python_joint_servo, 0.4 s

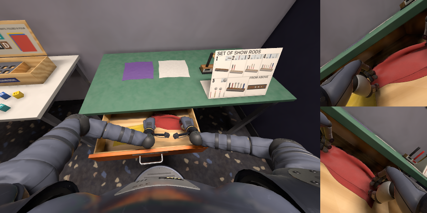R joints 30 48 -84 108 -24 -57 100, 456 -173 686, 29 6 -96, 96 1 29, 11, tips 15 34 125, 21 60 126, 4 60 126, -13 61 122, -27 62 109. L joints 55 19 -117 98 -10 -79 123, 464 25 686, 33 -8 -94, -94 -5 -32, 12, tips 15 -34 124, 21 -60 125, 4 -60 125, -12 -61 122, -28 -63 109. Torso joints 680. Base. Head -3 54. Camera 122 -4 1381, 58 -3 -81, -5 -100 0
right.servo_j([0.520, 0.838, -1.472, 1.879, -0.412, -0.996, 1.739])
right.gripper.move(0.011)
right.move_thumb(0.015, 0.034, 0.125)
right.move_index(0.021, 0.060, 0.126)
right.move_middle(0.004, 0.060, 0.126)
right.move_ring(-0.013, 0.061, 0.122)
right.move_little(-0.027, 0.062, 0.109)
left.servo_j([0.964, 0.334, -2.048, 1.703, -0.181, -1.387, 2.145])
left.gripper.move(0.012)
left.move_thumb(0.015, -0.034, 0.124)
left.move_index(0.021, -0.060, 0.125)
left.move_middle(0.004, -0.060, 0.125)
left.move_ring(-0.012, -0.061, 0.122)
left.move_little(-0.028, -0.063, 0.109)
torso.move(0.680)
base.move(0.000, 0.000, 0.000)
head.move(-0.053, 0.947)

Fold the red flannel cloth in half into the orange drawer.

right.servo_j([0.516, 0.800, -1.443, 1.794, -0.502, -0.961, 1.781])
right.gripper.move(0.012)
right.move_thumb(0.015, 0.032, 0.124)
right.move_little(-0.027, 0.063, 0.109)
left.servo_j([0.958, 0.324, -2.038, 1.640, -0.228, -1.365, 2.163])
left.gripper.move(0.013)
left.move_thumb(0.015, -0.032, 0.125)
left.move_index(0.022, -0.060, 0.125)
